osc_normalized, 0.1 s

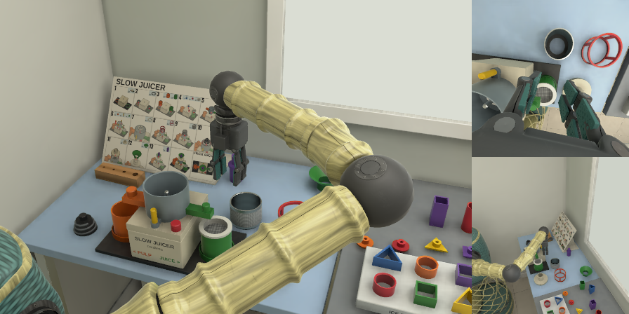R 706 -226 218, -1 0 -100, -17 -99 0, 45. Base. Camera -293 -594 926, 80 28 -53, 32 -95 -1

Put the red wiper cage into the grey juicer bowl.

[0.057, -0.110, -0.074, 0.000, 0.000, 0.000, 0.23, 0.000, 0.000, 0.000]
